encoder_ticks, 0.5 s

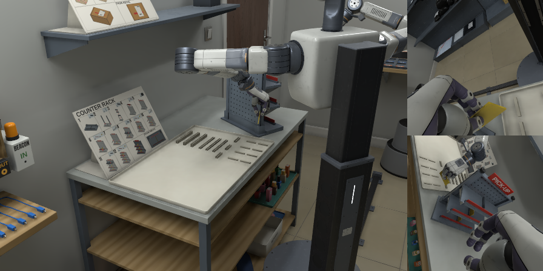R joints 113 83 -90 116 122 -75 -48, 426 -302 411, 20 -2 -98, 17 99 1, 13, tips 15 32 124, 23 61 125, 6 61 125, -10 40 66, -22 39 59. L joints 86 53 -110 123 104 -46 -64, 353 111 146, 12 -3 -99, 49 87 3, 0, tips 14 -40 124, 23 -52 126, 6 -54 125, -10 -43 56, -21 -39 53. Torso joints 771. Base. Camera -1133 999 791, 85 -34 -40, -38 -92 -2
3328,2991,1029,3365,3441,1194,1497,13,15,32,124,23,61,125,6,61,125,-10,40,66,-22,39,59,3027,2648,793,3450,3228,1523,1318,0,14,-40,124,23,-52,126,6,-54,125,-10,-43,56,-21,-39,53,771,0,0,2048

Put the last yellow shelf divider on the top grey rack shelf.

3328,2991,1029,3364,3441,1193,1496,13,15,33,124,23,61,125,7,61,125,-10,40,65,-21,38,59,3184,2505,828,3544,3045,1518,1948,0,16,-58,116,21,-43,122,5,-46,121,-10,-43,56,-20,-39,54,770,0,0,2048
